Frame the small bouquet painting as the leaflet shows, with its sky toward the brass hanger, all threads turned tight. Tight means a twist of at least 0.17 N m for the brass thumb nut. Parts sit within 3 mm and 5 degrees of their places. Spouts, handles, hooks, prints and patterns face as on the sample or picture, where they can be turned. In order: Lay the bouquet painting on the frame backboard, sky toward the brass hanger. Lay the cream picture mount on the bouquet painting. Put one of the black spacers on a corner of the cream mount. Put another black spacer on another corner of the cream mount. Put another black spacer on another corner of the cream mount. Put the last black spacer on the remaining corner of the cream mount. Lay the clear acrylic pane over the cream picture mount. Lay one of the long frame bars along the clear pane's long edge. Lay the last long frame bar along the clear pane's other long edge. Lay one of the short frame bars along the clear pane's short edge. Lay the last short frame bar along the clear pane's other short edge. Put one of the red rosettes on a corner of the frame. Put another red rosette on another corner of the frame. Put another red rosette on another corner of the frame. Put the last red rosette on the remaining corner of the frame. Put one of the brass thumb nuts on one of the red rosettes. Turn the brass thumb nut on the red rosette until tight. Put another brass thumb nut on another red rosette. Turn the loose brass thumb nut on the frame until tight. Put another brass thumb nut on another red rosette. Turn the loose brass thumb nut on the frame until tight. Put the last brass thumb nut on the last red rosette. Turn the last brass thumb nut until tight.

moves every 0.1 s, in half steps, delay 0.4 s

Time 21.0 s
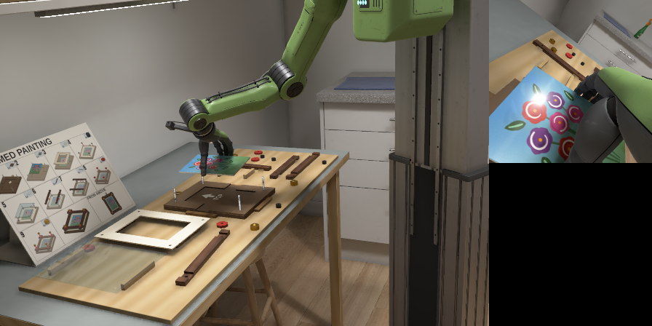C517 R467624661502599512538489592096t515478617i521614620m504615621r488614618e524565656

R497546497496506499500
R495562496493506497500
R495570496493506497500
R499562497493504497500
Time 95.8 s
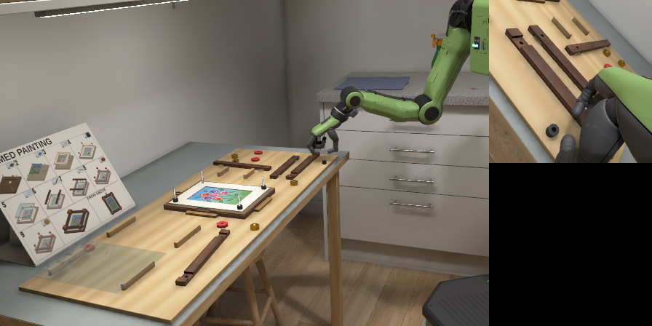C517 R558648739500600500400500505016t517525607i517568608m506544574r490540566e652617754

R500534482500492500500
R500540486
R500534496
R500520500500498500500
hold
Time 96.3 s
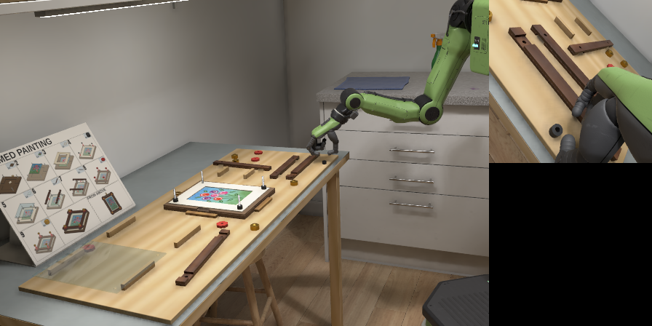C517 R558651738500600500400500503016t517525607i517568608m506544574r490540566e653617753

hold
hold
R500502500
hold
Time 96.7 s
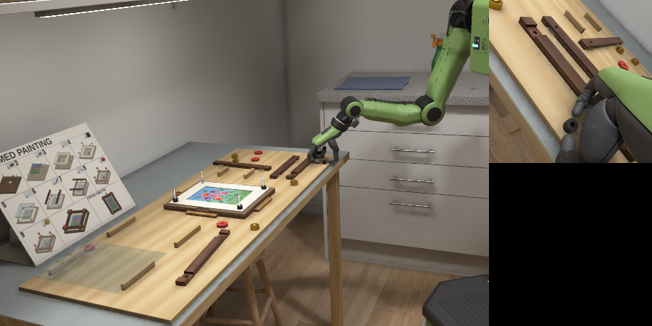C517 R558656737500600500400500501016t517525607i517568608m506544574r490540566e654617752

hold
Rt501504500i500496501
Rt500505500
Ri500495501
Rt500503500i500495500
Ri501495500
Rt501502500i501495500
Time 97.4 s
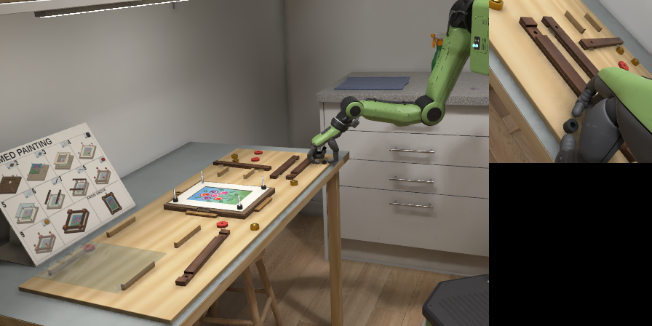C517 R558656737500600500400500501012t517528607i517566608m506544574r490540566e653617752

Rt500502500i500495500
Rt500501500i500499500
Rt500501499i500499499r500500499
Rt500503498i500497498m500500497r500500497
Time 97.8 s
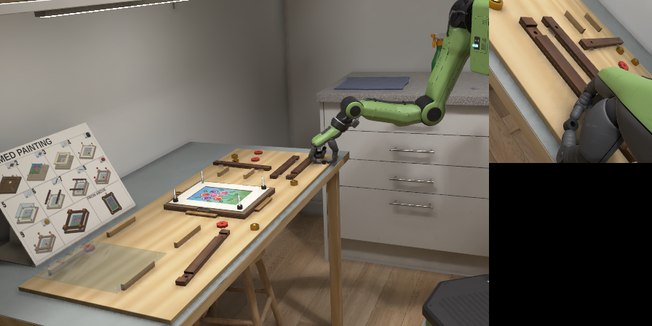C517 R558656737500600500400500501006t517531607i518560608m507544574r490540566e654617752

R500498500t500502498
R500480500t501503499i501496499m500500497r500500497
R500460500500502500500t500502499m500500497r500500497
R498442500t500501500i500497500m500500497
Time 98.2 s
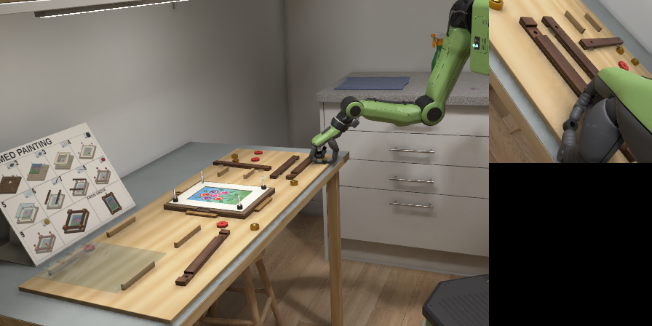C517 R558656737500600500400500501005t518532606i518559607m507544573r490540565e654617752

R498434498500502500500m500500497r500501498
R500440498
R502454500i501497498
R500474500
